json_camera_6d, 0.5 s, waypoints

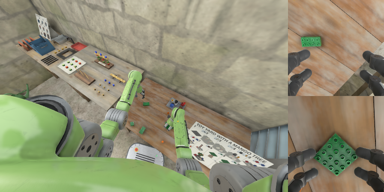R 233 258 865, 0 54 84, -69 61 -39, 61, tips 19 -39 140, 18 38 139, -18 38 139, -18 -39 140. L -61 1 871, 0 53 85, -100 1 -1, 86, tips 19 51 147, 18 -51 147, -18 -50 147, -18 51 147. Base. Camera 897, 0 -53 -85
{"right": {"position": [0.233, 0.258, 0.865], "rotation": [0.723, 0.582, -0.373, -0.691, 0.611, -0.386], "gripper": 0.061, "thumb": [0.019, -0.039, 0.140], "index": [0.018, 0.038, 0.139], "middle": [-0.018, 0.038, 0.139], "ring": [-0.018, -0.039, 0.140]}, "left": {"position": [-0.061, 0.001, 0.871], "rotation": [0.012, 0.846, -0.534, -1.000, 0.010, -0.007], "gripper": 0.086, "thumb": [0.019, 0.051, 0.147], "index": [0.018, -0.051, 0.147], "middle": [-0.018, -0.050, 0.147], "ring": [-0.018, 0.051, 0.147]}, "base": [0.000, 0.000, 0.000]}

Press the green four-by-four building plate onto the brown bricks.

{"right": {"position": [0.233, 0.268, 0.882], "rotation": [0.729, 0.577, -0.369, -0.685, 0.617, -0.388], "gripper": 0.061, "thumb": [0.019, -0.039, 0.140], "index": [0.018, 0.039, 0.140], "middle": [-0.018, 0.039, 0.140], "ring": [-0.018, -0.039, 0.140]}, "left": {"position": [-0.061, 0.000, 0.872], "rotation": [0.012, 0.845, -0.534, -1.000, 0.010, -0.007], "gripper": 0.086, "thumb": [0.019, 0.052, 0.147], "index": [0.018, -0.051, 0.147], "middle": [-0.018, -0.051, 0.147], "ring": [-0.018, 0.051, 0.147]}, "base": [0.000, 0.000, 0.000]}
